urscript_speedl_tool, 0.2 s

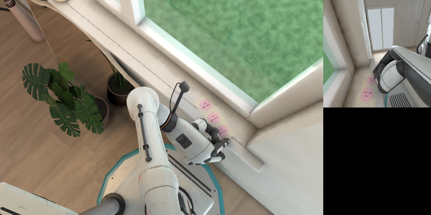R 182 901 97, 71 70 11, 37 -24 -90, 0, tips 30 63 114, 24 69 177, 9 62 106, -14 57 94, -32 55 85. Camera 915, -2 98 22, 100 2 0

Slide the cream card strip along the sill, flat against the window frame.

speedl(in_tool([0.011, -0.089, -0.017, 0.14, 0.10, -0.30]), a=5)
rq_move(255)
set_thumb([0.000, 0.000, 0.000])
set_index([0.001, -0.014, -0.002])
set_middle([0.000, 0.000, 0.000])
set_ring([0.000, 0.000, 0.000])
set_little([0.000, 0.000, 0.000])
